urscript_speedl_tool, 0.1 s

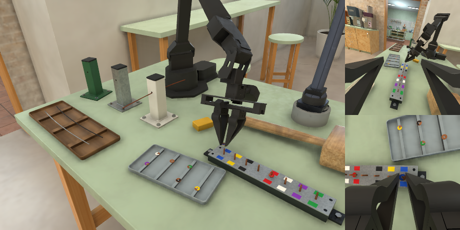R 108 364 497, -18 90 -39, -77 11 62, 11. L 314 215 295, -82 7 56, 55 -11 83, 66. Camera 419, -2 50 87, 100 5 0

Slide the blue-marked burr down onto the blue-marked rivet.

speedl(in_tool([0.005, 0.001, 0.000, 0.00, 0.04, 0.01]), a=5) # right
rq_move(252) # right
speedl(in_tool([0.000, 0.000, 0.000, 0.00, 0.00, 0.00]), a=5) # left
rq_move(0) # left
